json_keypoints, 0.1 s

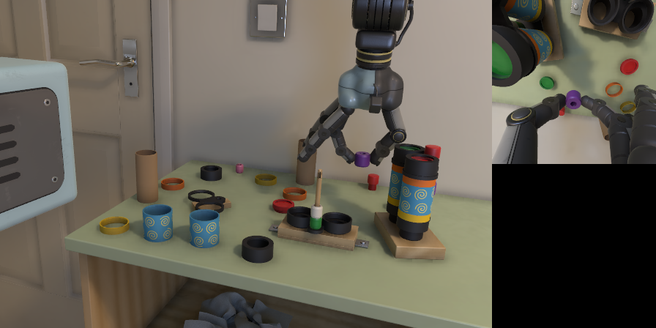R 866 -141 899, 21 5 -98, -27 96 -1, 24, tips 0 -25 176, 30 111 168, 0 22 178, -30 106 171. Camera -14 -318 1144, 86 42 -30, 44 -90 3
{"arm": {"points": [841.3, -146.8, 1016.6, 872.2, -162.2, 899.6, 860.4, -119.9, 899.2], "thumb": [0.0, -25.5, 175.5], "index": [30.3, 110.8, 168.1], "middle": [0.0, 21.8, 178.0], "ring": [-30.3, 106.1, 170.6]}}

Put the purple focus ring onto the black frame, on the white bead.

{"arm": {"points": [793.9, -132.2, 1035.7, 821.6, -139.8, 918.3, 813.8, -111.9, 918.2], "thumb": [0.0, -22.0, 174.3], "index": [30.3, 108.8, 169.6], "middle": [0.0, 15.8, 176.0], "ring": [-30.3, 105.0, 170.7]}}
